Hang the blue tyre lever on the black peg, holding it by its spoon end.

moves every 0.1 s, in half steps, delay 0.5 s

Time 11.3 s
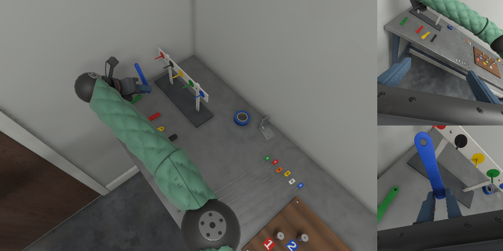C561 R460663382560564548579443477021e509623258 L388625270573546551567472431110e254670198

R501486529542528518500e434498509
R499496527535524516500e429504506
R495494528526516512500e427510504
R497496519517510508500e437518504
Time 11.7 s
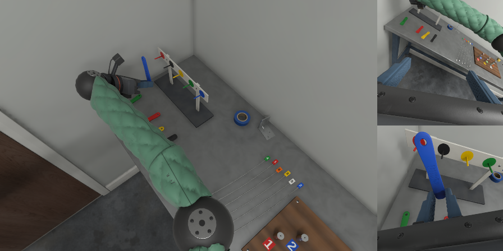C561 R462661388564557551575467443021e506619259 L388626270573546551567472431110e254670198

R500498506
hold
hold
hold
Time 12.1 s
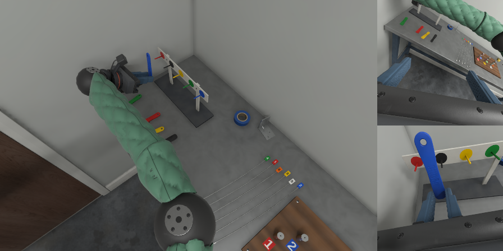C561 R462660395568551554564495424021e497616260 L387625270573546551567472431110e254669198

R509520494
R515544494
R523556494498502499500
R525556493
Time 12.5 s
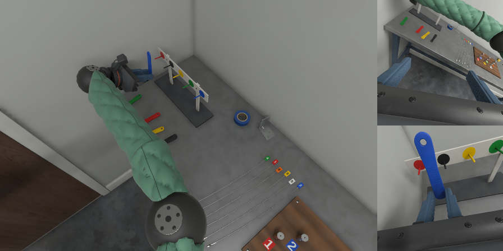C561 R461660397568549554562500422021e493617260 L388625270573546551567472431110e254670199

R526548495
R524538498
R521522501
R516510504
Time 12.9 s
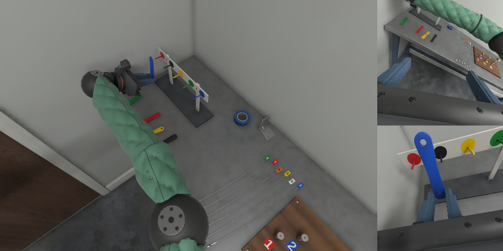C561 R463666396568549554562500422021e494619260 L387625270573546551567472431110e254670198

R509502502
R505500497
hold
hold
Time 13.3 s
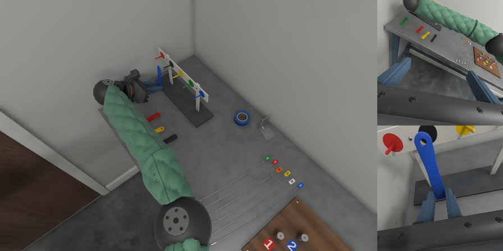C561 R468677396569550553561499421021e496625260 L388625270573546551567472431110e254670198

R504498499
R506498500
R509498502498500501500
R509498502
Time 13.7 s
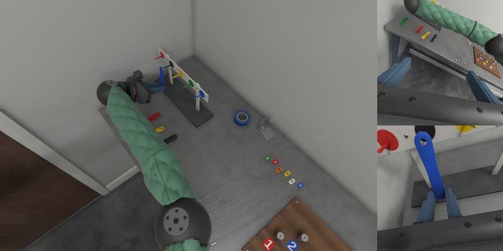C561 R470678397569550553562499421021e496626260 L387625270573546551567472431110e254670198

R509498504
R514498505
R514498505
R516498506
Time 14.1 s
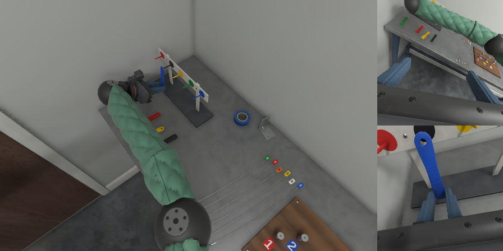C561 R471678398569550553561499421021e496627260 L388625270573546551567472431110e254670198

R516498506
R516498506
R512498505
R509498502
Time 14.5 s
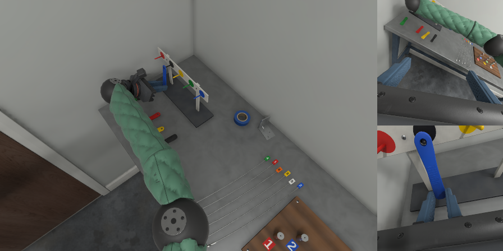C561 R473679399569550552561498421021e494627260 L387625270573546551567472431110e254670198

R506498498
hold
hold
hold
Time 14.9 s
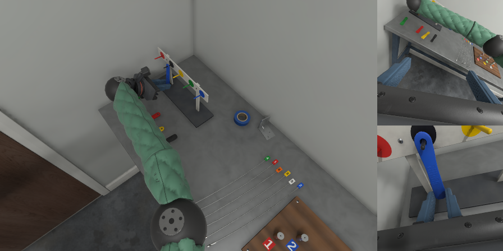C561 R476679402569550552561498421021e493628260 L388625270573546551567472431110e254670198

R501496496500500500523
hold
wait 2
R493492487
R475486475
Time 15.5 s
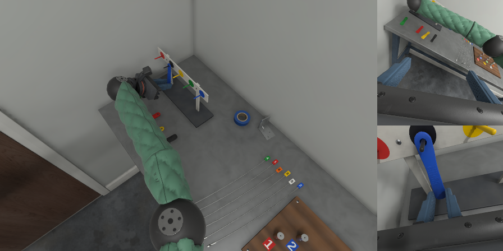C561 R477680402569550552561498421021e493628260 L388625270573546551567472431110e254670198

R459474463
R447462454
R442450451
R442438451
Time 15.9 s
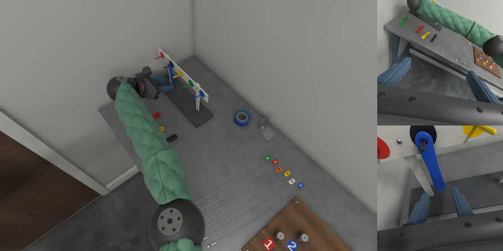C561 R477680402569550552561498421044e493628260 L387625270573546551567472431110e254670198

R452438459
R465446470
R480464480
R493482489
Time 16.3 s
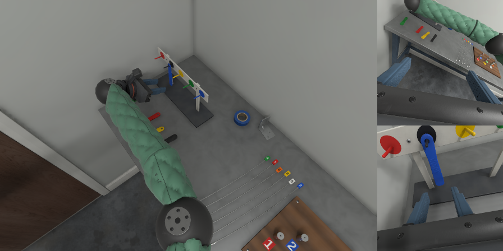C561 R468675395569550553562498421044e497624260 L387625270573546551567472431110e254670198

hold
hold
hold
hold
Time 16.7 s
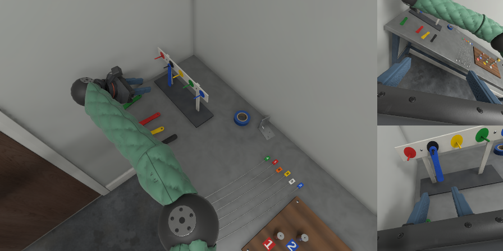C561 R457663387569550553562498421044e499617260 L387625270573546551567472431110e254670198

hold
hold
hold
hold
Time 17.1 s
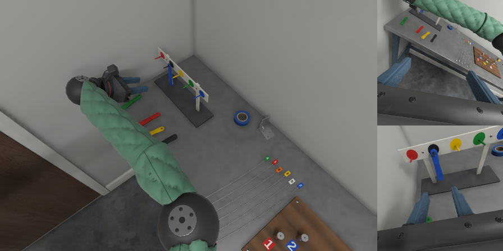C561 R456661386569550552561498421044e499616260 L388625271573546551567472431110e254670198

hold
hold
hold
hold
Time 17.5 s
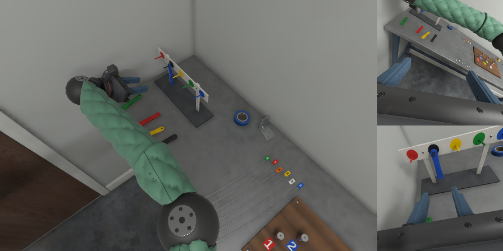C561 R456661386569550552561498421044e499616260 L387625270573546551567472431110e254670198

hold
hold
hold
hold
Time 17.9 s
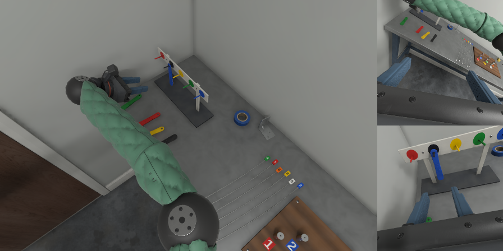C561 R456661386569550552561498421044e499616260 L387625270573546551567472431110e254670198

hold
hold
hold
hold
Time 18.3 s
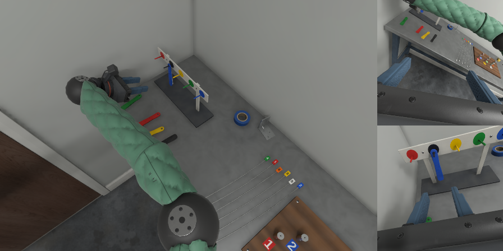C561 R456661386569550552561498421044e499616260 L387625270573546551567472431110e254670198

hold
hold
hold
hold
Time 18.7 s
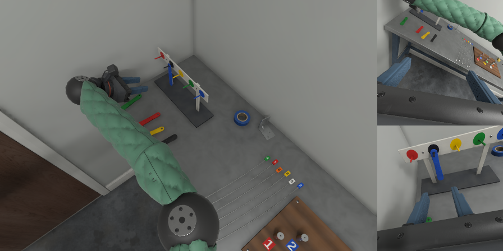C561 R456661386569550552561498421044e499616260 L387625270573546551567472431110e254670198

done
